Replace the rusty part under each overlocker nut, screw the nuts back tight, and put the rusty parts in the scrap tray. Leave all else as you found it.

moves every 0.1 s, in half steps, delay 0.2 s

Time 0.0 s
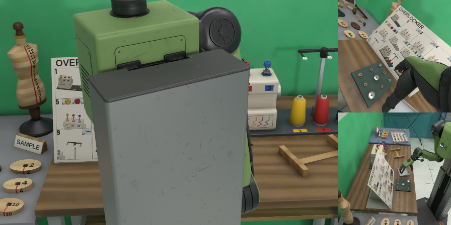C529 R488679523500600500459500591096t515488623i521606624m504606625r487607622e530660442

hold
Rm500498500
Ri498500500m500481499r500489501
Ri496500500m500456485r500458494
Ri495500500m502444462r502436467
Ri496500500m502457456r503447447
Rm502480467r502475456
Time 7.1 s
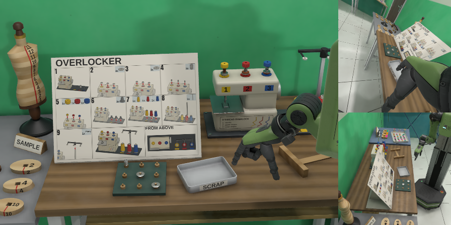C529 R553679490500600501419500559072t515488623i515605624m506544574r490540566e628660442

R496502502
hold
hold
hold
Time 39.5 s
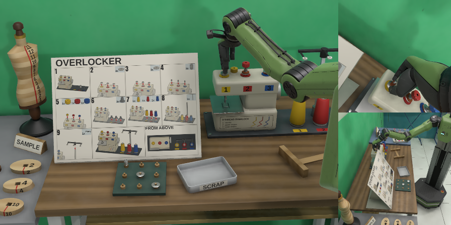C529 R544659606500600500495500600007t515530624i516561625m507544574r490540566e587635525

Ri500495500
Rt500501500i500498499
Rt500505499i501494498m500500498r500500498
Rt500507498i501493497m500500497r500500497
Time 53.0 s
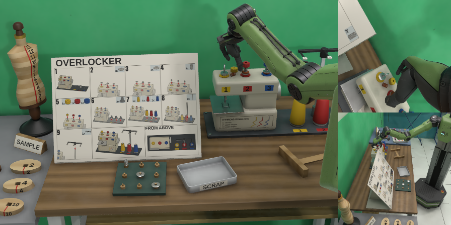C529 R551655606526596511462500592040t515506622i516578610m507544574r490541566e590636525

R500502500502492494500t501510497i500495500
R500508500502490494500t501511499i500495500
R500514498502492494500t500500499i500499499
R502516498504492494500t500499499i501496499m500500497r500500497
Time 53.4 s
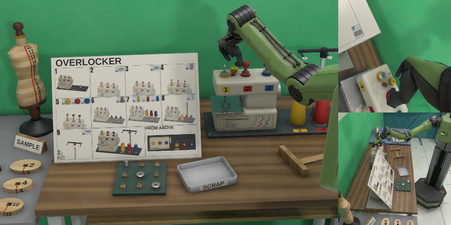C529 R551655606529595514456500590020t516520607i517567608m507544574r490541566e590637525

R502516500504492494500t500501500i500499500m499500500r500499500
R502520500504492494500t500503500
R502520498502492494500t501504500
R502518498t500501500i500499500
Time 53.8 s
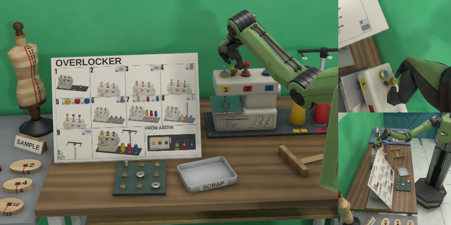C529 R552658606532593518451500587016t517523606i518565607m506544573r490541565e592640524

R502516500t500502499i500497499m500500499r500501499
R502512500t500501500i500499500m501500500r500501500
R500508500t500503499i500497499m500500499r500501499
Rt501501501i500501501m500500501r500500501
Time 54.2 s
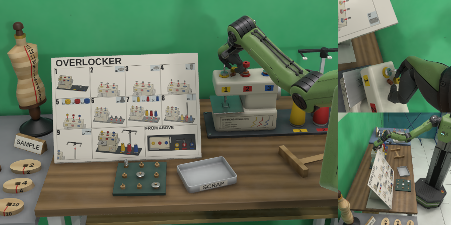C529 R552662606534592521448500585013t517527606i518564607m506544574r490540566e593642523

hold
Rt500500501
hold
hold
R502506500
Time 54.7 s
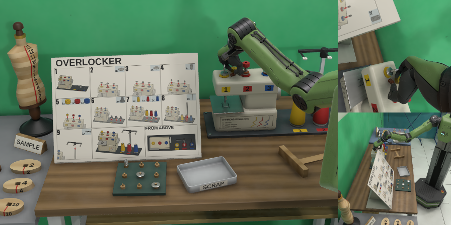C529 R552663606534592521448500585010t518529607i518565608m506544574r490540566e593642523

R502514500
R502516500
R500514500
R500510500
R500508498
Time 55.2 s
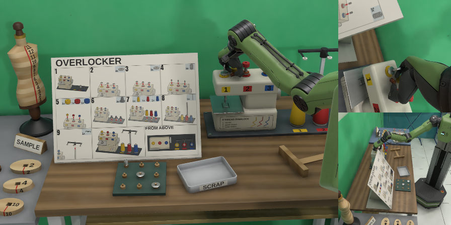C529 R553665606534592521448500585010t517529607i518565608m506544574r490540566e593643522

hold
hold
R500502500
hold
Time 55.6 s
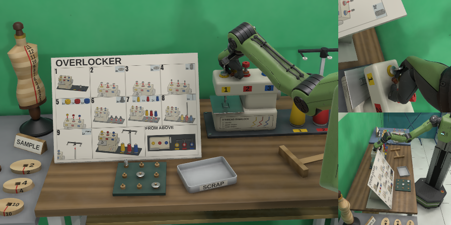C529 R553666606534592521448500585010t517529607i518565608m506544574r490540566e594643522

hold
Rt500505500i500495500
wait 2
R500502500i500495500
Rt500502499i500495500
hold
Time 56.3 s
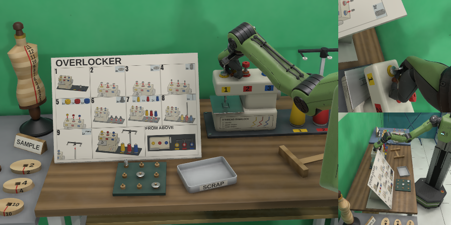C529 R553666606534592521448500585004t517533607i518561608m506544574r490540566e593643522

Rt500498499i500499500
Rt500501499i500498499m500500499r500500498
Rt501502498i501497498m500500497r500500497
Rt501504499
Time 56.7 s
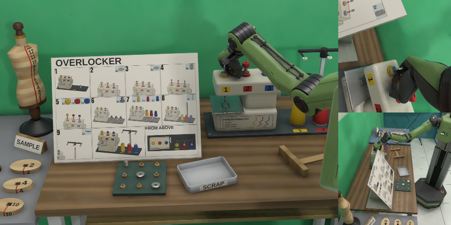C529 R552666606534592521448500585002t517533606i518558608m506543574r490540566e593643522

Ri501497499m500500497r500500497
Rm500500497r500500497
Ri500496499m500500497
Rt500503499m500500497r500500497
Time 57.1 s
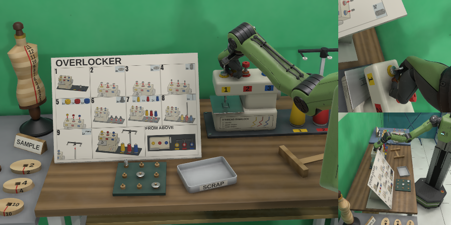C529 R553666606534592521448500585001t518534606i519557607m506544571r490540563e593643522

Rm500500497
hold
Rm500500497r500501498
hold
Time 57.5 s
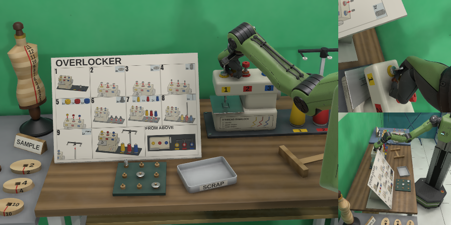C529 R552666606534592521448500585001t518534606i519557607m506544567r490541559e593643522

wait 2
R500496500
R500492500
R500484500m500501500r500501500
R500480500t500501500i501498499m500501501
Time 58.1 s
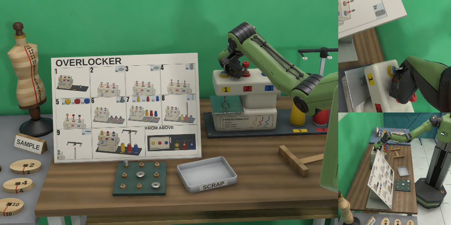C529 R552666606534592520448500585001t518534606i518557608m506544565r490541558e593643522

R500486500m500500502r500500501
Rm500500503r500499502
hold
hold
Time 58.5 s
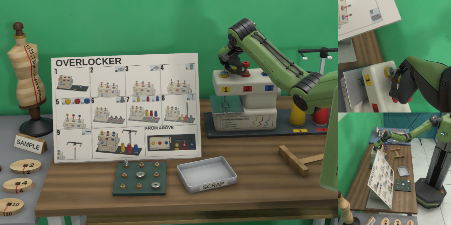C529 R552663606534592521448500585002t518534607i519557608m506544566r490542558e593642523

R500492500498508506500
R500484502495516512500
R500478502493524516500
R500478502491526517500
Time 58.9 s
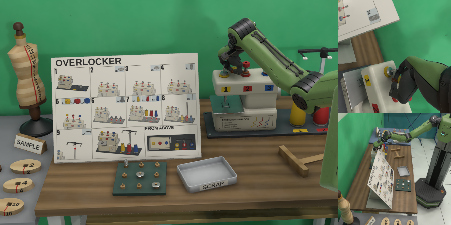C529 R552662606533593518451500587002t518534607i519557608m506544568r490541560e593642523

R500478500493528518500
R500476500493530520500
R500478498495530520500
R500478494495530520500
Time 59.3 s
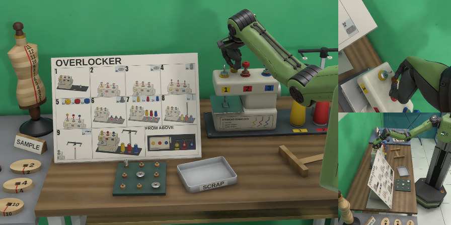C529 R552658606523597508468500595002t518534607i519557608m506544568r490541560e591638525

R501482490497532520500
R501484490499532520500
R503490488499530518500
R503492488499528516500
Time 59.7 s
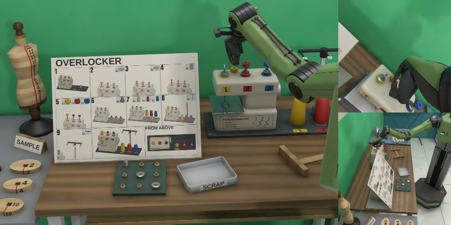C529 R552654604510600501490500600002t518534607i519557608m506544568r490541560e591636526

R500496492499518510500
R500498498500508504500
R500500500
hold
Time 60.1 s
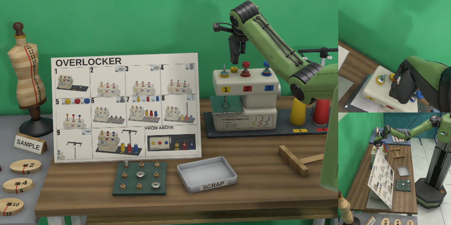C529 R551653603500600500506500600002t518534607i519557608m506544568r490541560e592637526

R498502498
R495504488
R490508473500498500500
R481516451500496500500
R472526428500492500500
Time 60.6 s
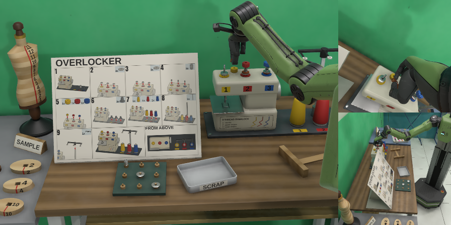C529 R551653602500600500506500600002t518534607i519557608m506544568r490541560e592637525

R465534410500486500500
R462538402500482500500
R460544397500476500500
R460546399498472500500t500503499i500496498
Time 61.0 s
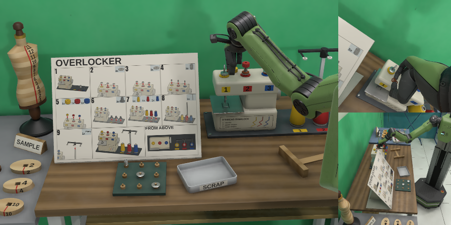C529 R546658589500600500501500600002t518534607i519557608m506544568r490541560e593647520

R460548399498468500500m500500499
R460550401498466500500t500504499r500501499
R460554401498462500500m500500498
R460558403498460500500t500503499
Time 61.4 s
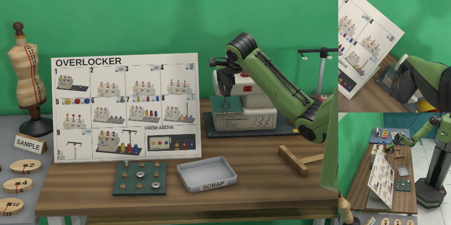C529 R539667568500600501482499598002t518534607i519556608m506544567r490541560e595659509

R461562406498460500500t500502499m500499500
R463568408500460502500m500500501r500499501
R465574414500462502500m500500502
R469580420498464500500
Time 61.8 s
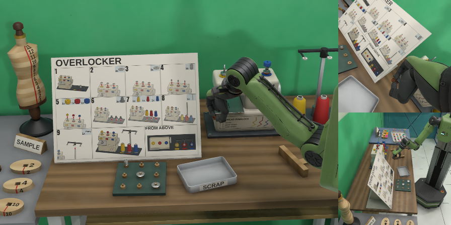C529 R531679548501600500456500590001t518534607i519557608m506544566r490542559e595670494

R474584434498470500500
R481586451500478500500
R488572471500486500500
R493552486
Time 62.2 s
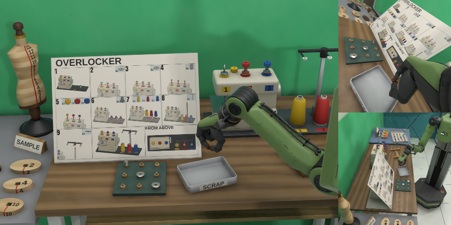C529 R525695533500600500435500576002t518534607i519556608m506544567r490541560e597677478

R496530496
R500518498
R500508500500500500500
hold
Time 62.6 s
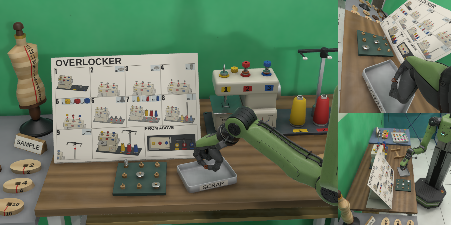C529 R524707529500600500430500572002t518534607i519556608m506544567r490541560e599679472

hold
hold
R498502506
R495508512500502500500
R495520512
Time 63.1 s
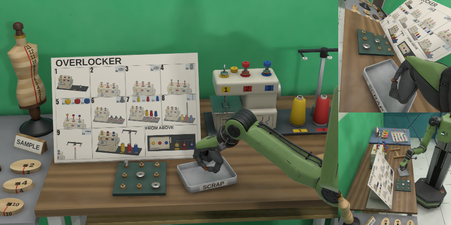C529 R524708529500600500430500572002t518534607i519556608m506544567r490541560e599679472

R498528506
R500528502
R502524500
R500516500
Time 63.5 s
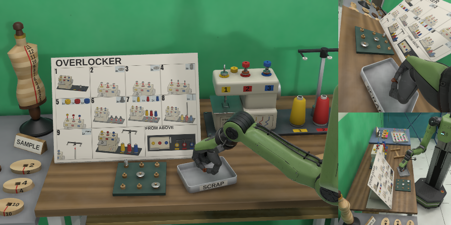C529 R523711531500600500431500572002t518534607i519556608m506544567r490541560e599679473

R500510500
R500506500
hold
hold
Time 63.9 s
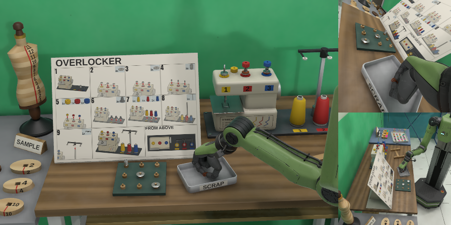C529 R523715531500600500431500572002t518534607i519556608m506544567r490541560e599679472

hold
Ri500498499r500500501
Rt500501500i500499500r500500501
Rt500499500i500501500r500500499
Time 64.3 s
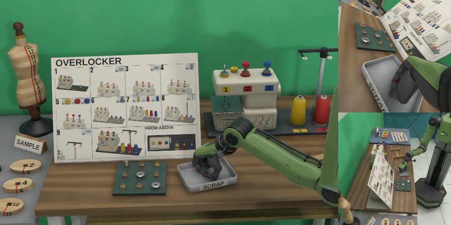C529 R523715531500600500431500572001t518534607i519556607m506544567r490541560e599679472

Rt500498500i500502500r500500499
Rt500496501i500503500
Rt500495500i499504500
Ri499506500m500500502r500499503
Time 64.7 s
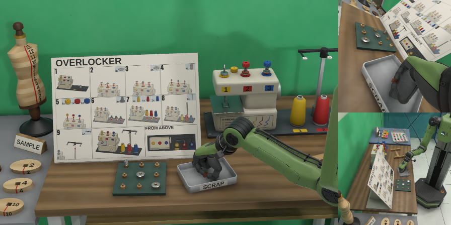C529 R523715531500600500431500572003t518533607i519558608m506544568r490541559e600679472

Rt500498499i499505500m500499505r500499505
Rt500500499m500500502r500499505
Rm500500504r500500504
Rt500501500m500500503
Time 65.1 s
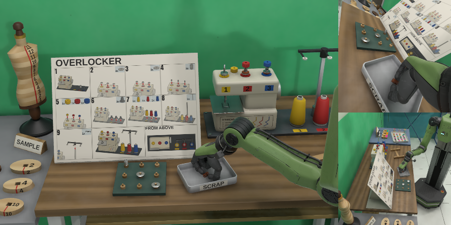C529 R523715531500600500431500572011t518528607i518563608m506544570r490540562e600679472

Rm500500502
R500498500m500500502
R500492500m500500501
R500482500
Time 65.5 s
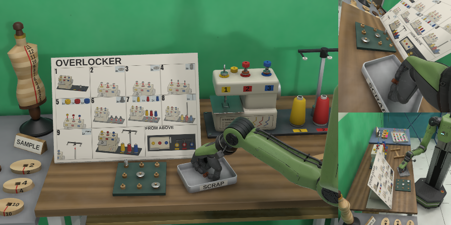C529 R523715531500600500431500572010t518529606i517565608m506543573r490540566e600679472

R500464500
R500452500
R498452500500502500500
R498462500
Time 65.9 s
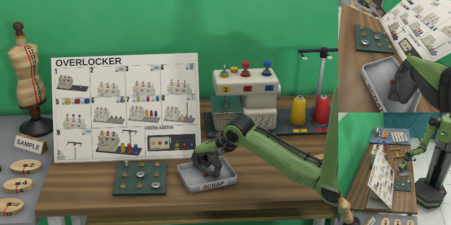C529 R523712531500600500431500572010t518529606i517565608m506543574r490540566e599679473

R500476500
R500486500
hold
hold
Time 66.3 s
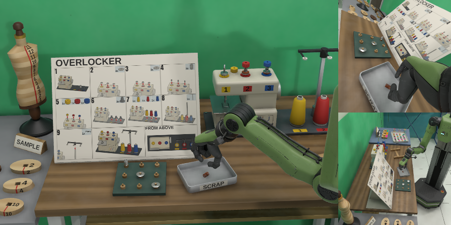C529 R523704531500600500431500573010t518529606i517565608m506543574r490540566e598678474

hold
Rt500499501i500502502
Rt500493509i498509511
Rt501479517i497524517
Rt500468516i498533513
Rt498467508i500527505
